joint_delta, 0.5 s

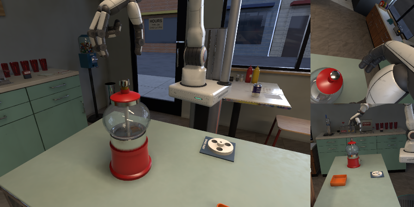R joints -9 4 94 -37 58 21, 662 56 407, 0 0 -100, 95 -31 0, 93, tips 21 9 177, 34 124 178, 9 124 178, -14 57 94, -30 55 84. Torso joints 589. Base. Camera 1019 505 450, -70 -61 -38, -65 76 -1

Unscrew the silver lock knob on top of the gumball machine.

R438571404432570580501t500500500i500500500m500500500r500500500l500500500 B500500500
